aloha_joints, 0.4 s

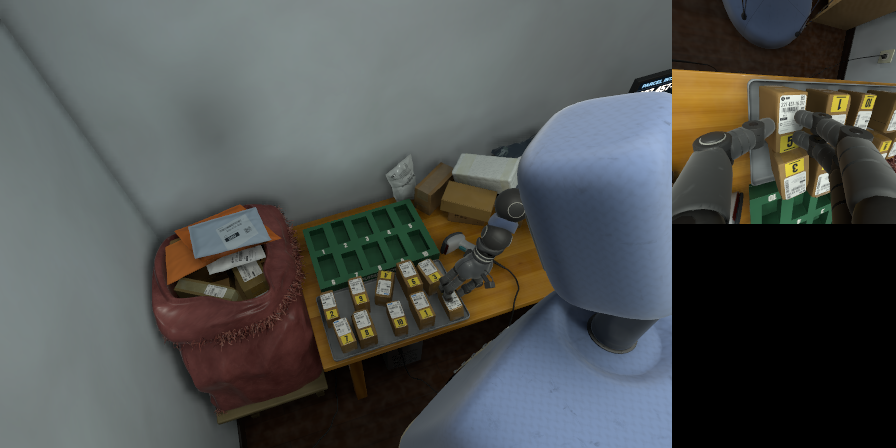R joints 63 68 -104 126 -42 -21 57, 471 -268 848, 9 33 -94, 23 91 35, 24, tips 0 -23 177, 15 23 178, -15 23 178. Torso joints 880. Base. Camera 11 277 2034, 59 -24 -77, -50 -86 -11
[1.104, 1.186, -1.824, 2.206, -0.736, -0.375, 0.997, 0.15, 0.000, -0.023, 0.177, 0.015, 0.023, 0.178, -0.015, 0.023, 0.178, 0.880, 0.000, 0.000, 0.000]

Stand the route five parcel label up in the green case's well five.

[1.107, 1.199, -1.825, 2.208, -0.763, -0.385, 0.998, 0.15, 0.000, -0.023, 0.176, 0.015, 0.022, 0.178, -0.015, 0.022, 0.178, 0.880, 0.000, 0.000, 0.000]
